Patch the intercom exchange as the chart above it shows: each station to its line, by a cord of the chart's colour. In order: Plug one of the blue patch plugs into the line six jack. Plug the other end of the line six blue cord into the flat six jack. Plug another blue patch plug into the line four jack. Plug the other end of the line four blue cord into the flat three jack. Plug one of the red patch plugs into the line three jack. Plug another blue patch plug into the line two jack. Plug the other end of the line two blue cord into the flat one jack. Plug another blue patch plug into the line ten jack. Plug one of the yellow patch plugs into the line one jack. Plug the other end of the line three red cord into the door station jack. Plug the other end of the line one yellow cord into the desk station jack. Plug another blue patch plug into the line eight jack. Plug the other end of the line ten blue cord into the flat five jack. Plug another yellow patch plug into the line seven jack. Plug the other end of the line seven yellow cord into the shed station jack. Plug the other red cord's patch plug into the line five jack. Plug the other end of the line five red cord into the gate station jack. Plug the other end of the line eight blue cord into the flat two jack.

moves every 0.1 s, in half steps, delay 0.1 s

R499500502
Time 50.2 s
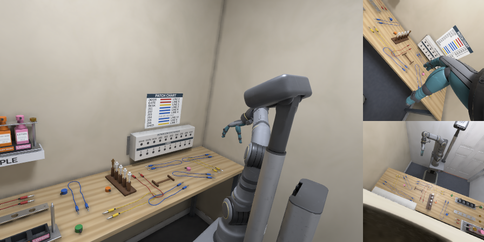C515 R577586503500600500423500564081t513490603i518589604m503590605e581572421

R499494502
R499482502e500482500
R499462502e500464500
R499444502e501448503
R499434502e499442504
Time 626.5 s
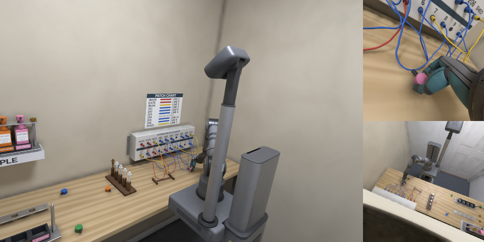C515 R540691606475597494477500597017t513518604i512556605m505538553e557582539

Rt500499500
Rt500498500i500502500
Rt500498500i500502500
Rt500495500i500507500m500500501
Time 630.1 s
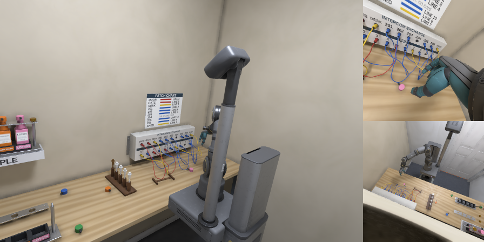C515 R550629594475597494477500597030t513510605i512568606m505537563e558555501

hold
hold
hold
hold
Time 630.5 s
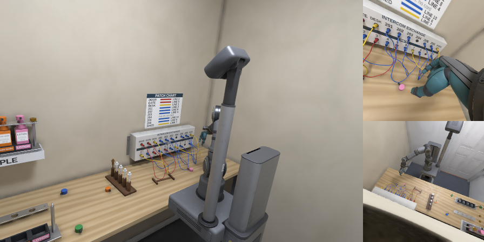C515 R550629594475597494477500597030t513510605i512568606m505537563e558555501

hold
hold
hold
hold
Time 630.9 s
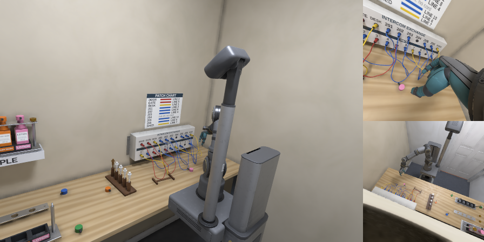C515 R550629594475597494477500597030t513510605i512568606m505537563e558555501

done
